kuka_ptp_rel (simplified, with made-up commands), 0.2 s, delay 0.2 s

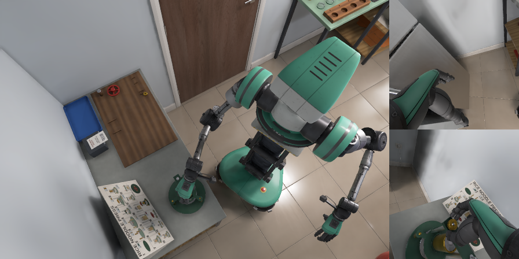R joints 32 21 -21 100 24 -85 13, 547 -163 277, 0 0 -100, 98 20 0, 34, tips 15 22 124, 24 71 125, 7 71 125, -10 40 66, -22 39 59. L joints -57 25 36 126 44 -46 0, 226 441 121, -1 -1 -100, -98 -18 1, 96, tips 15 12 123, 21 -101 126, 4 -106 126, -13 -107 122, -28 -104 102. Torso joints 438. Base. Camera 646 48 1609, -27 -29 -92, -64 77 -5

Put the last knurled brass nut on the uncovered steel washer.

R: PTP_REL {A1 0.45, A2 1.00, A3 1.44, A4 1.45, A5 2.07, A6 -1.77, A7 -1.13}
R: GRIP(41.8)
L: PTP_REL {A1 -0.03, A2 -0.04, A3 0.00, A4 0.06, A5 -0.04, A6 -0.01, A7 0.02}
